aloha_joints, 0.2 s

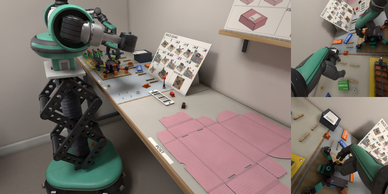R joints 75 -4 -92 107 36 -109 108, 323 151 93, 1 -1 -100, 100 -9 1, 20, tips 15 29 124, 24 64 125, 6 65 125, -10 41 61, -22 40 56. L joints 99 101 -92 118 113 -63 -38, 382 354 185, 0 0 -100, -63 77 0, 21, tips 15 -22 125, 15 -72 125, 6 -43 74, -10 -40 66, -22 -39 60. Torso joints 293. Base. Camera -97 -1147 494, 41 78 -47, 89 -46 -1
[1.731, 1.763, -1.600, 2.061, 1.968, -1.094, -0.670, 0.22, 0.015, -0.022, 0.125, 0.015, -0.072, 0.125, 0.006, -0.043, 0.074, -0.010, -0.040, 0.066, -0.022, -0.039, 0.060, 1.312, -0.074, -1.605, 1.863, 0.631, -1.910, 1.876, 0.21, 0.015, 0.029, 0.124, 0.024, 0.064, 0.125, 0.006, 0.065, 0.125, -0.010, 0.041, 0.061, -0.022, 0.040, 0.056, 0.293, 0.000, 0.000, 0.000]

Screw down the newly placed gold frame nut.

[1.731, 1.762, -1.599, 2.062, 1.967, -1.094, -0.667, 0.22, 0.015, -0.021, 0.125, 0.015, -0.072, 0.125, 0.006, -0.044, 0.074, -0.010, -0.040, 0.066, -0.021, -0.039, 0.060, 1.335, -0.016, -1.615, 1.923, 0.627, -1.815, 1.767, 0.23, 0.015, 0.029, 0.124, 0.024, 0.065, 0.126, 0.006, 0.065, 0.126, -0.010, 0.041, 0.063, -0.022, 0.040, 0.058, 0.293, 0.000, 0.000, 0.000]
